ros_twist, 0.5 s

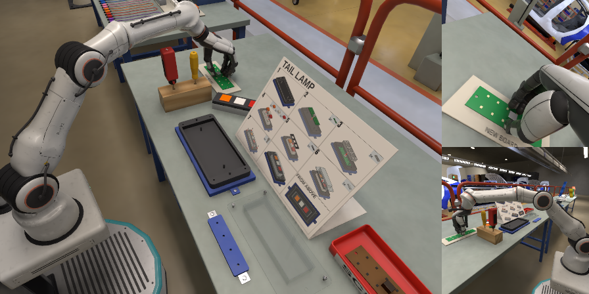R 833 233 883, 0 0 -100, 99 -16 0, 23, tips 21 45 177, 30 90 179, 6 88 178, -17 88 173, -39 92 155. Base. Camera 230 -675 1533, 39 58 -72, 83 -56 0

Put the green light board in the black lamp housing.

twist: {linear: {x: 0.000, y: 0.000, z: 0.000}, angular: {x: 0.00, y: 0.00, z: 0.00}}
gripper: {position: 0.000}
thumb: {thumb_x: 0.001, thumb_y: 0.012, thumb_z: -0.002}
index: {index_x: 0.000, index_y: -0.012, index_z: 0.000}
middle: {middle_x: 0.000, middle_y: -0.007, middle_z: -0.001}
ring: {ring_x: 0.000, ring_y: -0.018, ring_z: -0.002}
little: {little_x: 0.000, little_y: -0.017, little_z: 0.000}
cmd_vel: {linear: {x: 0.000, y: 0.000}, angular: {z: 0.000}}
